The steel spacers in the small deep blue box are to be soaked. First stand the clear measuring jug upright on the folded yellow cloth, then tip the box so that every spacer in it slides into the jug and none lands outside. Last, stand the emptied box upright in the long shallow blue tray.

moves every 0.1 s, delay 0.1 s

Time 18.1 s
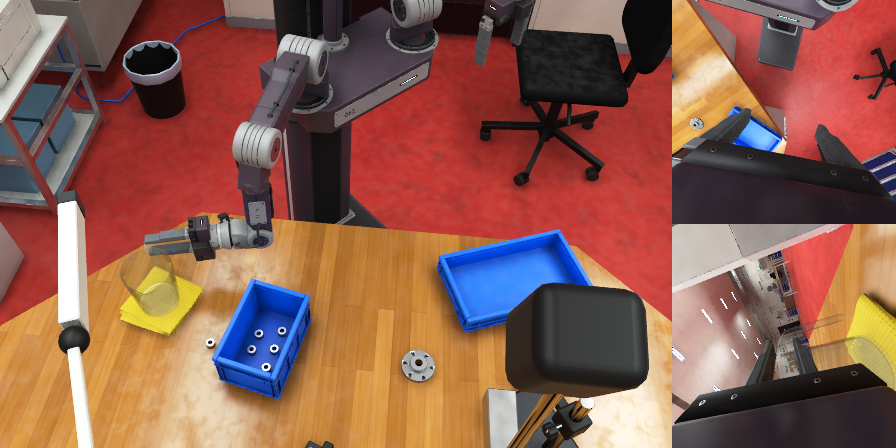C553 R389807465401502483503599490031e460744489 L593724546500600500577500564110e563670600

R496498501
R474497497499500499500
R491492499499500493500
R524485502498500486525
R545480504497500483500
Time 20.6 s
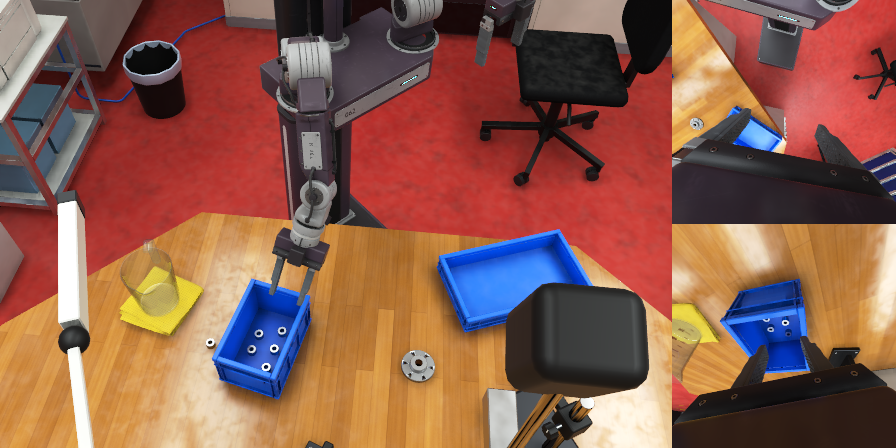C553 R476806429475586456594512469056e488698499 L593724546500600500577500564110e562670600

R515501492497499493500
R507500496498499496500
hold
hold
hold
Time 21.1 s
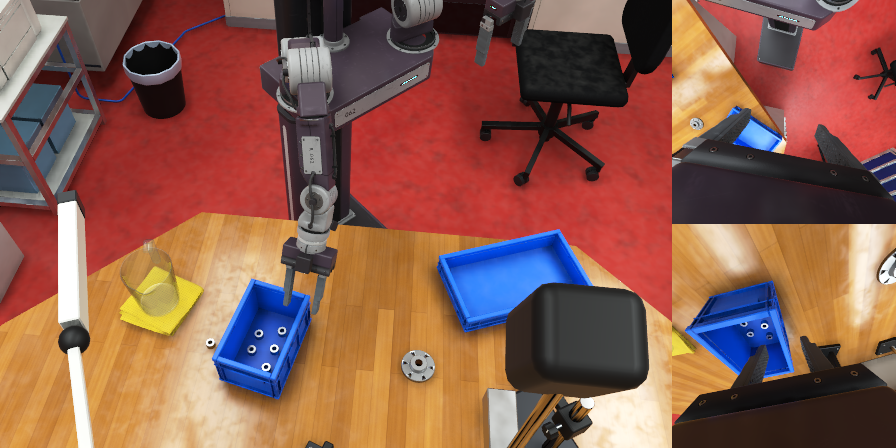C553 R483808424485587452595500470056e488700498 L593724546500600500577500564110e562670600

R500506499
R499514497
R498522494
R497527492
R497526493
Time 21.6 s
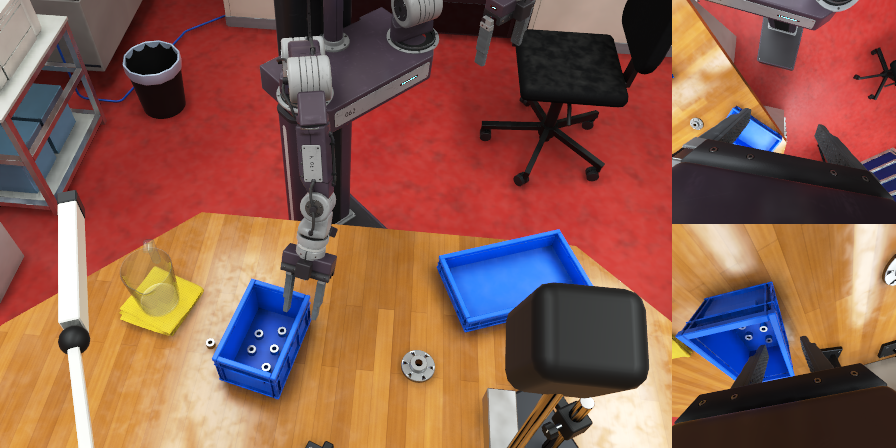C553 R483813423485587452595500470056e488705495 L593724546500600500577500564110e563670600

R498523494
R499517496
R499511498499500500460
R499506499499500500460
R500503501500500500460
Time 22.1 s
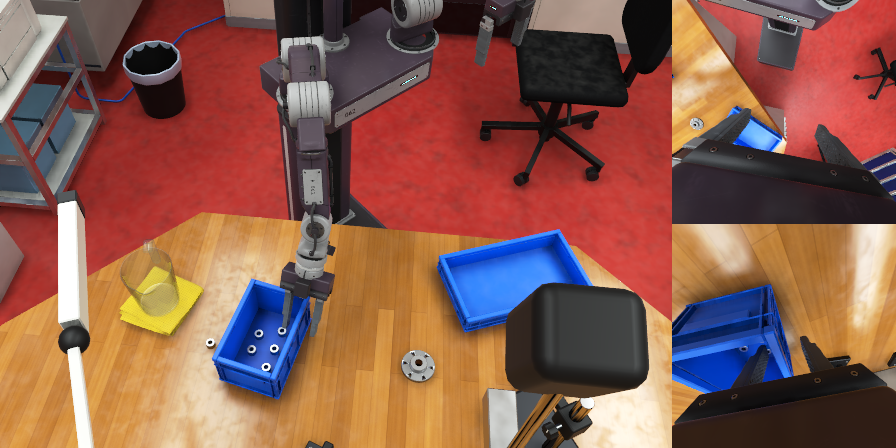C553 R482825419485587452595500470056e488715490 L593724546500600500577500564110e562670600

R500500501500500500460
hold
hold
hold
hold
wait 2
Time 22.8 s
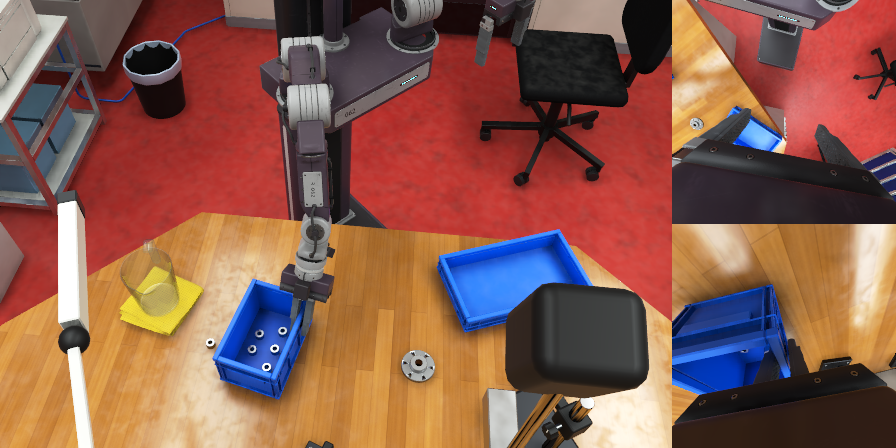C553 R481826419485587452595500470016e488716490 L593724546500600500577500564110e563670600

hold
hold
R498487501499504499500
R495475502499508498500
R490463504499512498500
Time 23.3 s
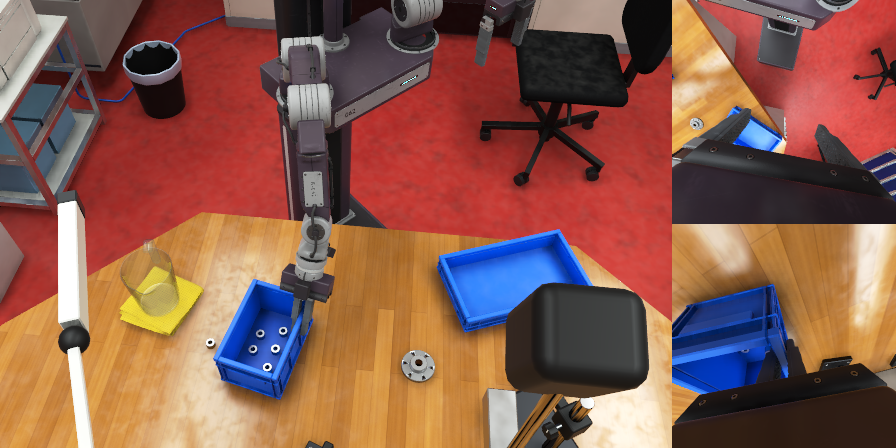C553 R481825419485587452595499468012e488715490 L593725546500600500577500564110e562670600

R488454506499515498500
R487453508500517497500
R486457508501517496500
R485463508502517494500
R484467508502516493500
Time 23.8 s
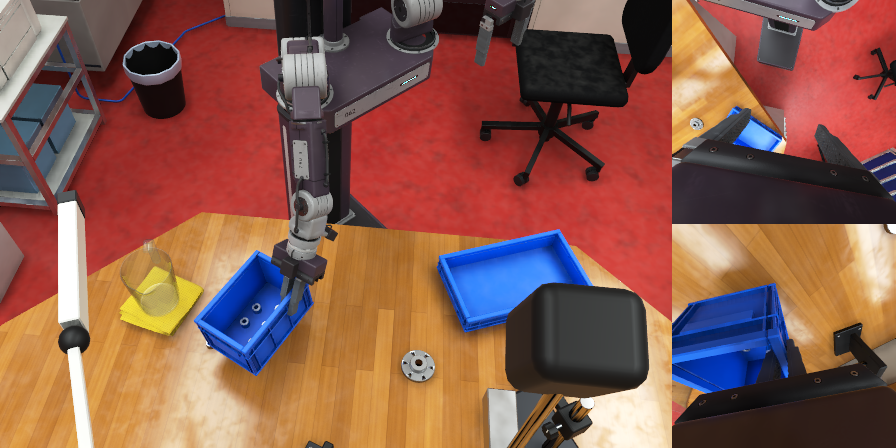C553 R475805422479589459581493442012e486701497 L593724546500600500577500564110e562670600

R484470508503516492500
R484470508503516490500
R483470508502515489500
R482471507501514489500
R481471505500514489500
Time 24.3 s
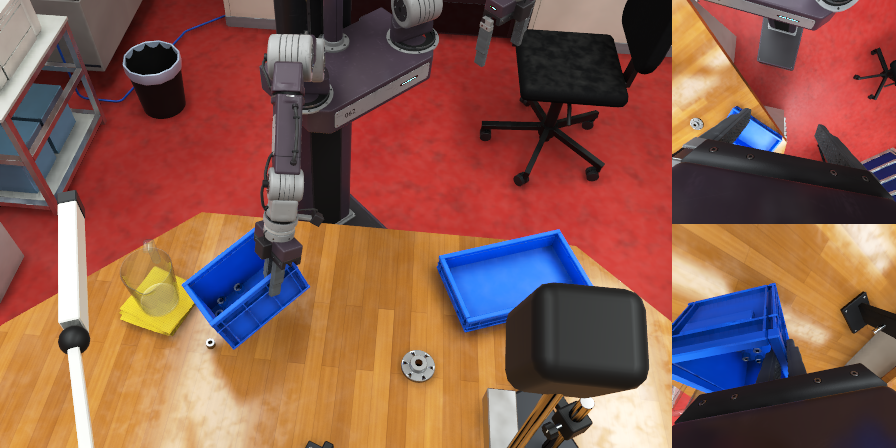C553 R467790426487594470558483420012e478694502 L593724546500600500577500564110e562670600

R480470502498514489500
R479470500496514489500
R478471498495513490500
R477471495493513490500
R476472493491513491500
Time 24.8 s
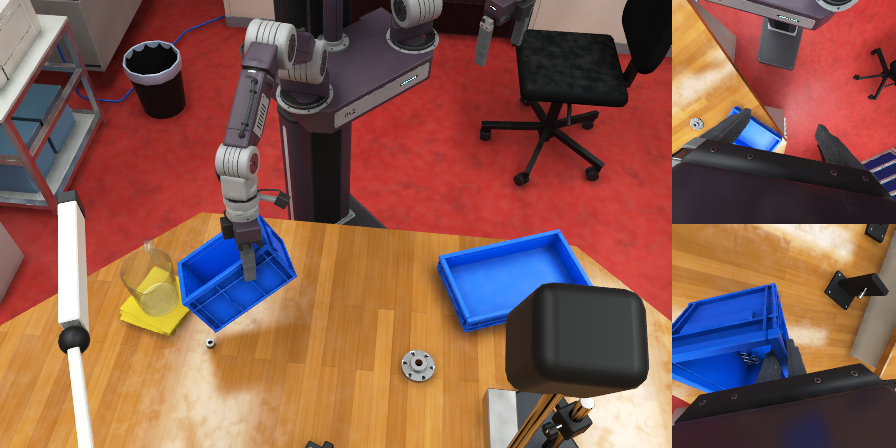C553 R456776425502595468530469410012e469690507 L593724546500600500577500564110e563670600

R475472491491513491500
R474472491491513491500
R472474490490513492500
R470477490489513492500
R467481491490513491500
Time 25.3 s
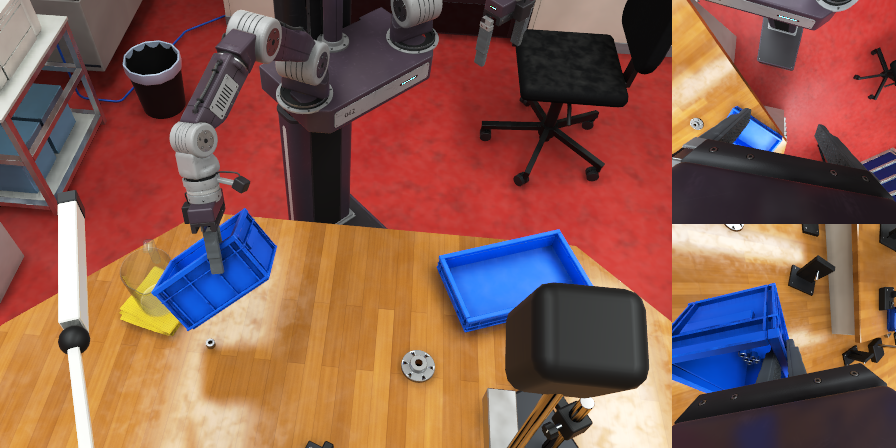C553 R443762419511586450500450413012e460689511 L593724546500600500577500564110e563670600

R465484492491513491500
R466488494492512492500
R470492496493510494500
R477494498495507496500
R484495500496505497500
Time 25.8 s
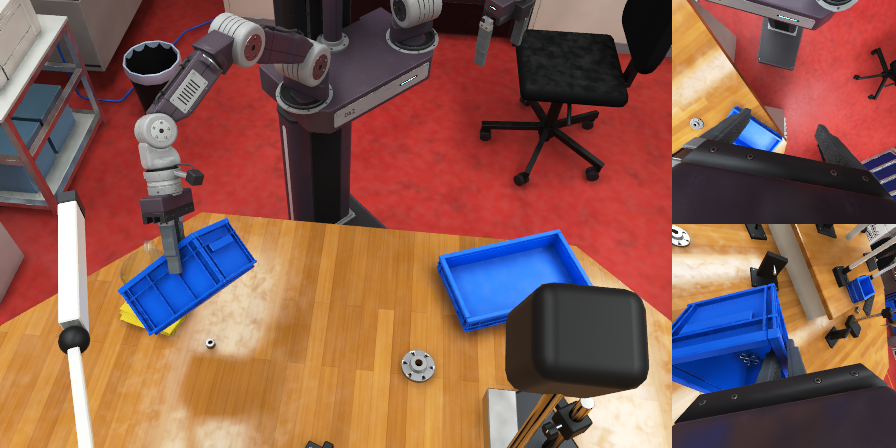C553 R425756414512574434472439426012e451692512 L593724546500600500577500564110e563670600

R492496501
hold
hold
hold
hold
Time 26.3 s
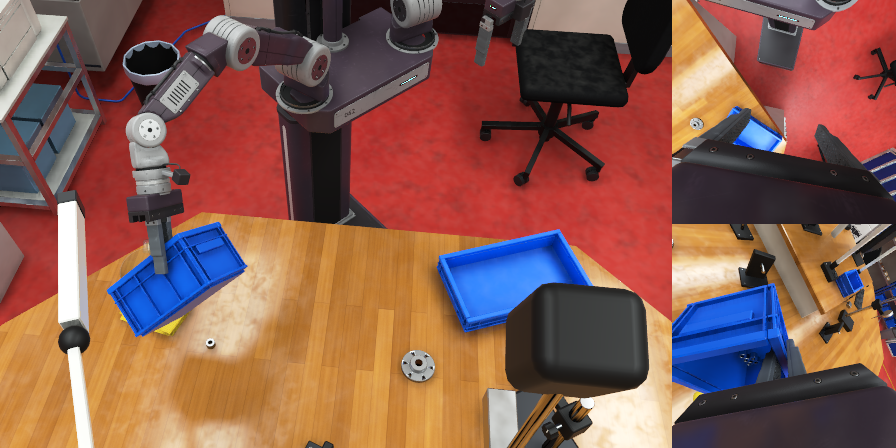C553 R420755413511572431467437429012e449694512 L593724546500600500577500564110e563670600

hold
R501497503
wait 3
R497494507497500497500
R492491513494500494500
R486489521490500492500
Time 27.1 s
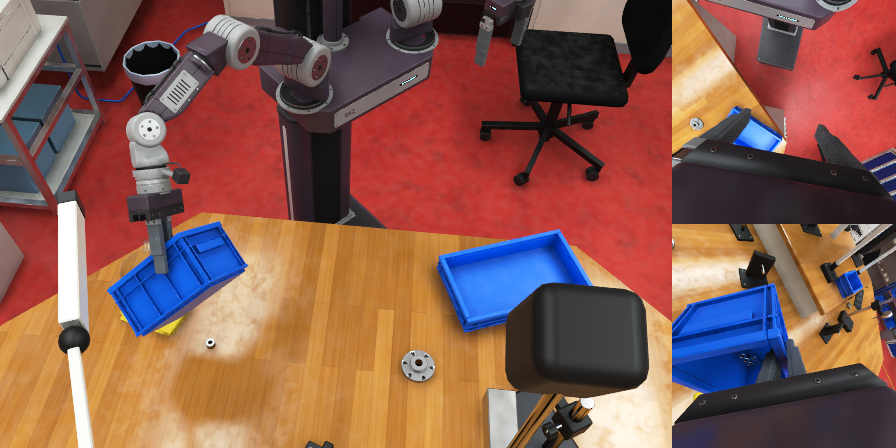C553 R420754413512570430466437430012e448693513 L593724546500600500577500564110e563670600

R483487526488500490500
R480487529487500488500
R480489529486500488500
R480492528485500489500
R481493527486500488500
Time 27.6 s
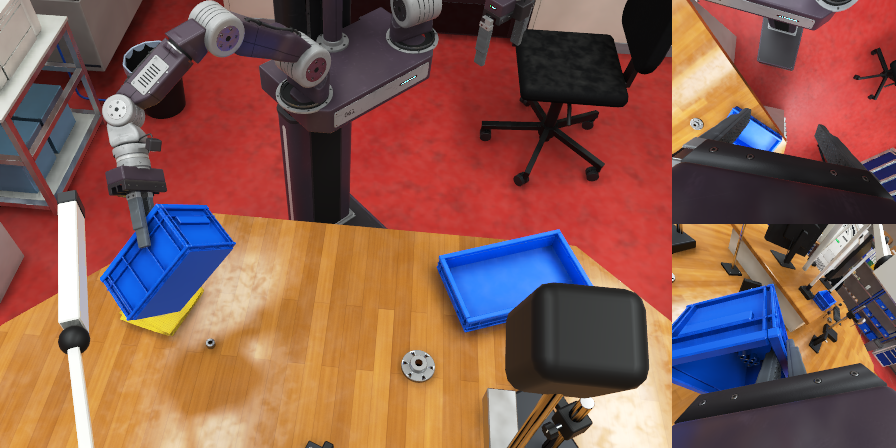C553 R410749425524549416453430446012e439693522 L593724546500600500577500564110e563670600

R482495524487500489500
R484497521488500491500
R487498519490501492500
R490498517492501493500
R492498513493500494500
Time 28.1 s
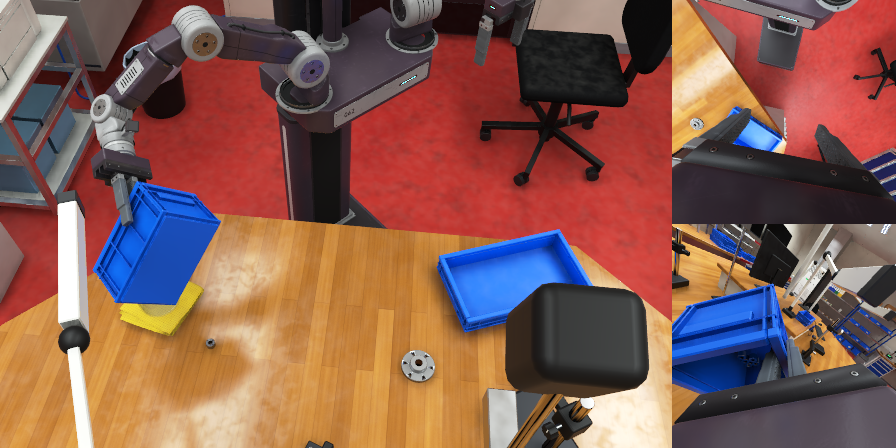C553 R400748437531523408440430463012e428700528 L593724546500600500577500564110e563670600

R494498511493500495500
R494498509494500495500
R495498508495500495500
R496499508495500495500
R496499508494500496500
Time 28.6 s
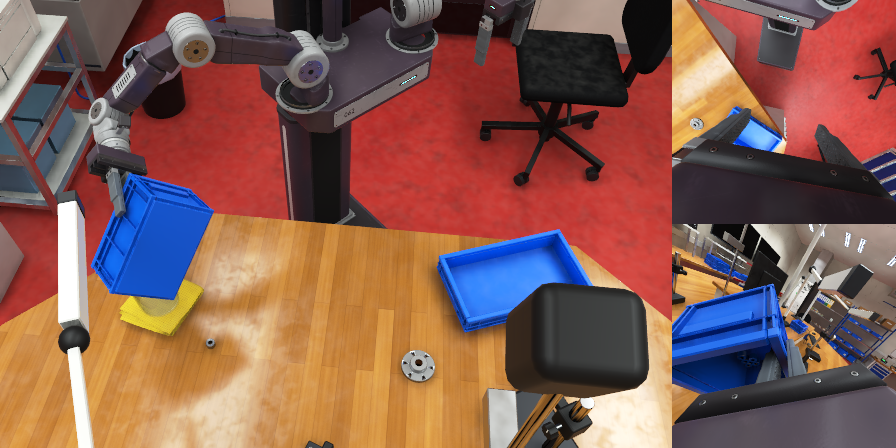C553 R396748442532511406433432469012e423707530 L593724546500600500577500564110e563670600

R496499508494500496500
R496499508495500496500
R496499508495500495500
R495499508494500495500
R495499508494501496500
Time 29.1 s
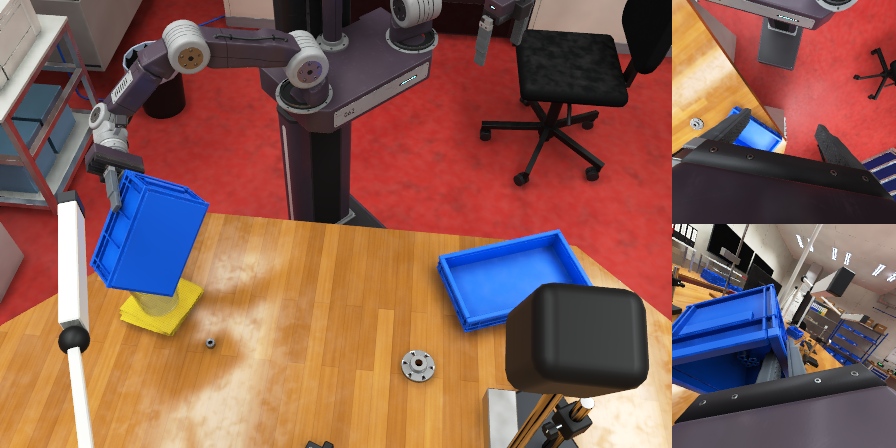C553 R393749446533501406429435475012e419712532 L593724546500600500577500564110e563670600

R496500509495501496500
R496500509495500496500
R496500508495499496500
R496500506495500497500
R497500505496501497500
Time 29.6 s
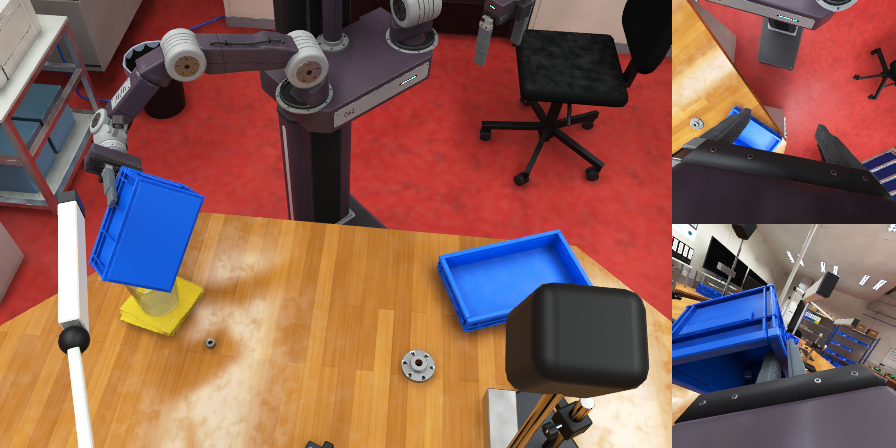C553 R390750450533490406425438480012e416719533 L593724546500600500577500564110e563670600

R499500504
R501499502
hold
hold
hold
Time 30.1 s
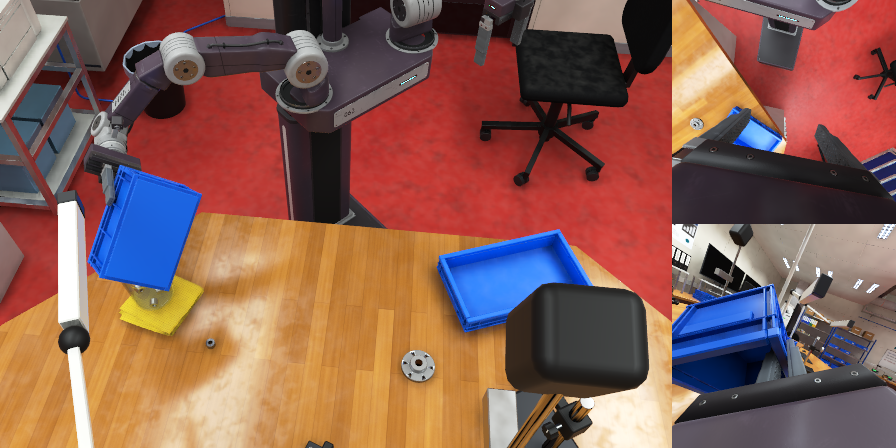C553 R388751452532487406423439483012e415721534 L593724546500600500577500564110e563670600

hold
R502498499
hold
hold
hold
